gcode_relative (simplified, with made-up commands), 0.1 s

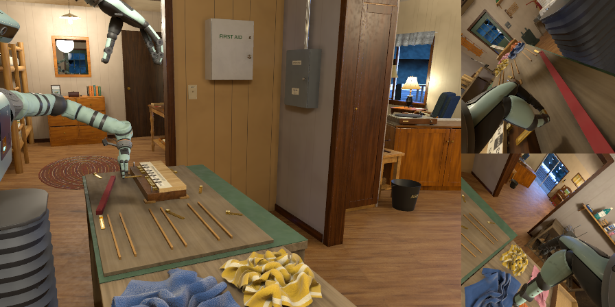R 379 -411 521, 0 0 -100, 100 0 0, 81, tips 13 -10 103, 18 89 104, 3 90 105. L 442 367 60, -6 -1 -100, -1 100 -1, 2, tips 14 -29 104, 13 -49 106, 6 -37 55. Base. Camera 258 -1178 506, 39 89 -23, 92 -40 1

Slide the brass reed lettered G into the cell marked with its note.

T2 G91 G1 X4.8 Y0.3 Z0.4 A0.0 B0.0 C0.2 S0.0
